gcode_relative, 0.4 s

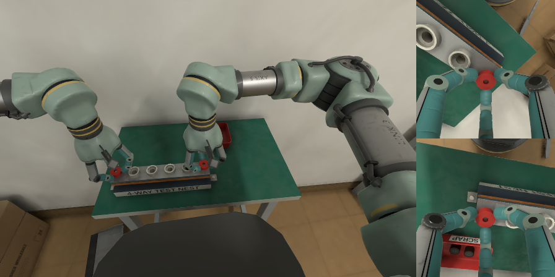R 410 -40 86, 0 0 -100, 39 92 0, 28, tips 0 -22 146, 19 11 146, -19 11 146. L 419 203 86, 0 0 -100, -92 40 0, 28, tips 0 23 147, 19 -10 146, -19 -10 146. Base. Camera 106 -10 504, 68 -10 -72, -14 -99 0

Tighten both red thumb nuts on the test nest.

T1 G91 G1 X-0.2 Y-0.4 Z0.7 A-0.2 B-0.4 C34.6 S35.6
T1 M100 (thumb) 0.0 -1.0 0.0
T1 M100 (index) 2.9 1.0 1.2
T1 M100 (middle) -1.4 0.7 0.7
T2 G91 G1 X0.2 Y-0.1 Z0.9 A-0.1 B0.0 C34.3 S36.7
T2 M100 (thumb) 0.0 2.9 0.8
T2 M100 (index) 2.1 -1.9 1.1
T2 M100 (middle) -3.5 -1.8 0.8
